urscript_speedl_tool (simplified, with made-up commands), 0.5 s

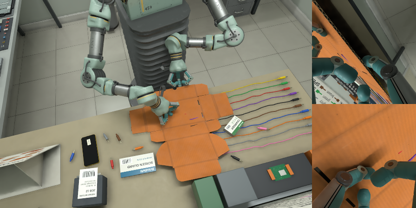R 8 934 468, 43 90 8, 64 -24 -73, 18, tips 0 13 138, 17 9 108, -17 9 108. L 70 910 604, 12 69 -72, -7 73 68, 13, tips 0 5 149, 17 -9 108, -16 -10 108. Base. Camera 944, -6 87 49, 100 7 0

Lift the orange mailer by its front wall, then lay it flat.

right: speedl(in_tool([-0.001, 0.000, 0.001, 0.00, 0.00, 0.00]), a=5)
right: rq_move(227)
right: set_thumb([0.000, -0.016, 0.008])
right: set_index([0.000, 0.000, 0.000])
right: set_middle([0.000, 0.000, 0.000])
left: speedl(in_tool([0.017, 0.066, -0.038, -0.25, -0.07, -0.17]), a=5)
left: rq_move(230)
left: set_thumb([0.000, -0.006, -0.004])
left: set_index([0.000, 0.000, 0.000])
left: set_middle([0.000, 0.000, 0.000])
set_base([0.000, 0.000, 0.000])
